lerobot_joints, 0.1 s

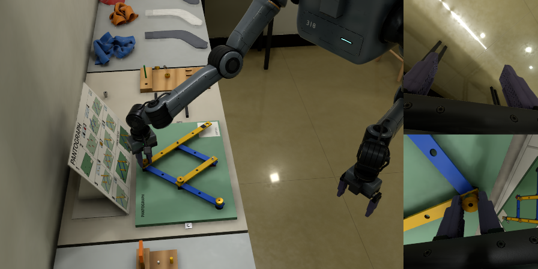R joints 44 -3 19 33 45 -69 45, 603 -328 59, 0 0 -100, 98 -18 0, 24. L joints -31 -3 9 130 14 -99 -23, 242 308 128, 0 0 -100, 0 100 0, 94. Torso joints 537. Base. Camera 1176 670 1220, -48 -56 -67, -76 65 0
{"right_j1.pos": 44.2, "right_j2.pos": -2.6, "right_j3.pos": 18.7, "right_j4.pos": 32.5, "right_j5.pos": 45.1, "right_j6.pos": -69.2, "right_j7.pos": 45.3, "right_grip.pos": 26, "left_j1.pos": -31.4, "left_j2.pos": -3.1, "left_j3.pos": 9.0, "left_j4.pos": 129.9, "left_j5.pos": 13.6, "left_j6.pos": -98.7, "left_j7.pos": -22.7, "left_grip.pos": 100, "t1.pos": 536.7, "forward.pos": 0.0, "left.pos": 0.0, "turn_left.pos": 0.0}

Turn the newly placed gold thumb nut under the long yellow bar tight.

{"right_j1.pos": 47.9, "right_j2.pos": -3.5, "right_j3.pos": 25.7, "right_j4.pos": 27.6, "right_j5.pos": 50.7, "right_j6.pos": -62.8, "right_j7.pos": 63.9, "right_grip.pos": 1, "left_j1.pos": -31.4, "left_j2.pos": -3.1, "left_j3.pos": 9.0, "left_j4.pos": 130.0, "left_j5.pos": 13.6, "left_j6.pos": -98.8, "left_j7.pos": -22.7, "left_grip.pos": 100, "t1.pos": 536.5, "forward.pos": 0.0, "left.pos": 0.0, "turn_left.pos": 0.0}
